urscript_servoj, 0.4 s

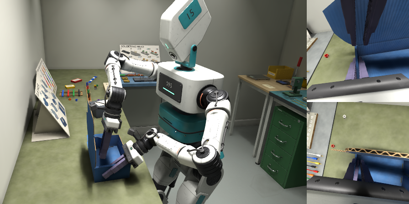R joints 108 -4 -109 76 99 -68 91, 509 94 944, 26 8 -96, -19 -97 -13, 20. L joints 64 44 -97 127 5 -74 87, 503 113 856, 79 -14 -59, -19 -98 -1, 9. Torso joints 343. Base. Camera 819 1014 1564, -47 -80 -36, -87 48 6
servoj([1.8910, -0.0631, -1.9030, 1.3346, 1.7275, -1.1828, 1.5817]) # right
rq_move(214) # right
servoj([1.1136, 0.7725, -1.6899, 2.2148, 0.0936, -1.2886, 1.5215]) # left
rq_move(238) # left
set_torso([0.343])
set_base([0.000, 0.000, 0.0000])

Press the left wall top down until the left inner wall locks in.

servoj([1.8106, -0.1318, -1.9505, 1.2501, 1.6718, -1.1131, 1.5926]) # right
rq_move(234) # right
servoj([1.1145, 0.7661, -1.6923, 2.2016, 0.1082, -1.2858, 1.5120]) # left
rq_move(242) # left
set_base([0.000, 0.000, -0.0003])
